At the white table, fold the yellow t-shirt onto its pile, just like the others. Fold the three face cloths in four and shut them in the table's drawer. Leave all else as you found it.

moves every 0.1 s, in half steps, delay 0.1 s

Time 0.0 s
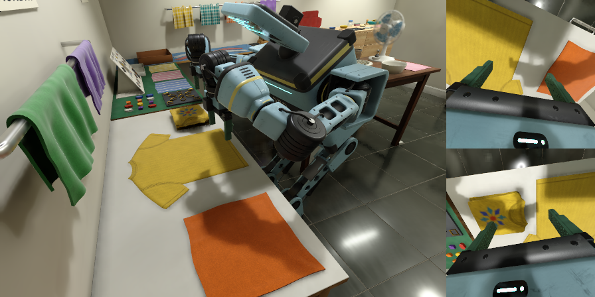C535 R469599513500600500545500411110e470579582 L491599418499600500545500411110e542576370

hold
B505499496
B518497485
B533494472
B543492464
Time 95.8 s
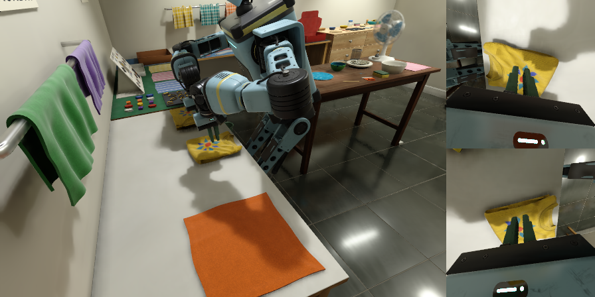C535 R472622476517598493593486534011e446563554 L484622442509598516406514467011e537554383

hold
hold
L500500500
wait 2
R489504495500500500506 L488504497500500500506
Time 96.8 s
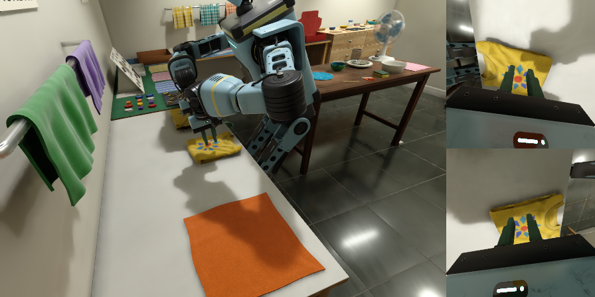C535 R467624473518598494592485535032e447564553 L479624440510598516407515468032e534555383

R462514480500502498508 L458514486502498499508
R461514482 L458512488
R463512483500502498507 L462512489500500498506
R468510486 L467512490500500498500
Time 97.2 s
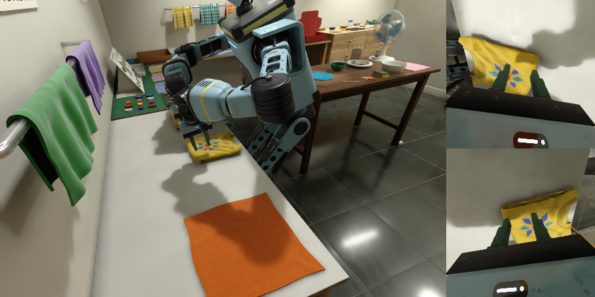C535 R458627469520598494593483533050e450566549 L470627437511598517407516467049e526557385

R474510488 L471510491500500498500
R483506492500500500500 L483504494
hold
L500500500
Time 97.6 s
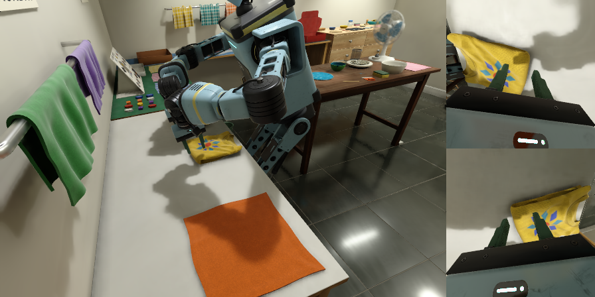C535 R454628467521598494593482533050e451566547 L466628435512598517407518467049e523558385

hold
R500502500
R500508498498500501500 L500508500502500500500
R502514499 L502514499503500503500
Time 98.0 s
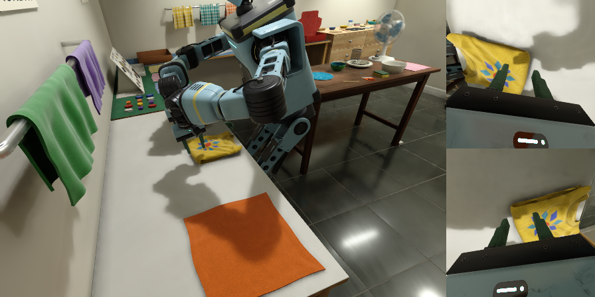C535 R454629467520598494593483533050e451566547 L466629435512598517407517467049e523558385

R503520497496502499500 L502520499503498503500
R503522495494502499500 L502522499503498503500
R501526496494500501500e499510506 L502526499503500503500
R501526496494500501500 L502526499505500505500
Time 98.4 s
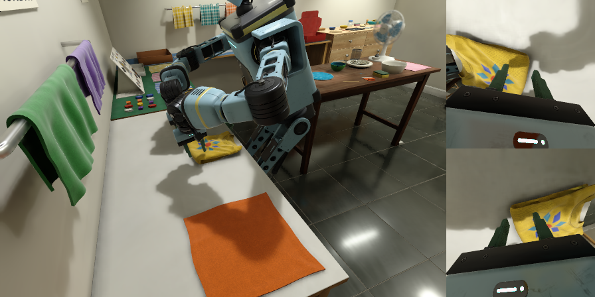C535 R455633466520597491593484533050e451569548 L466633435510597520407516467049e524559385

R503526495494502501500 L502526499505498505500
R503524495494502501500 L500524498503498505500
R503520497 L500522500503500503500
R500516498496500501500 L500516500503500503500
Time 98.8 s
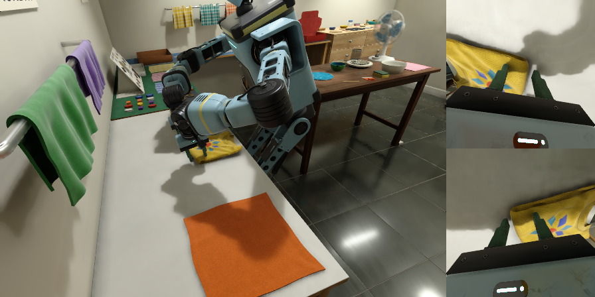C535 R456638465520597486593486533050e452572549 L467639435507597523407514467049e526560385

R500510498 L500510500
hold
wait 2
R500502498
R502504499 L502502500
